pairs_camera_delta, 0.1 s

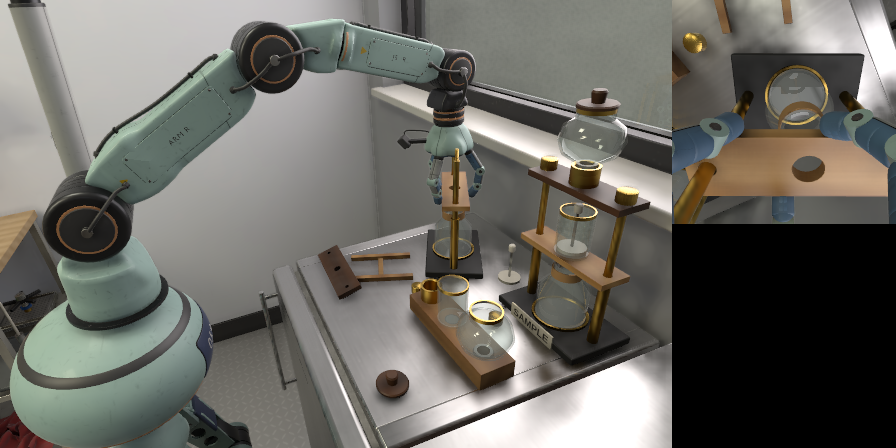R 243 -71 929, 12 87 47, 67 -42 61, 67, tips 0 -40 146, 34 17 146, -40 22 147. Base. Camera 589, -11 -87 -48

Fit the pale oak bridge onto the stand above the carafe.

position x=+2 y=+14 z=+8 rotation rx=+0.1 ry=+0.0 rz=-0.1 grip=-15 thumb thumb_x=+0 thumb_y=+4 thumb_z=-1 index index_x=-6 index_y=+1 index_z=-1 middle middle_x=+12 middle_y=-6 middle_z=-2 | base forward=+0 left=+0 turn_left=+0.0
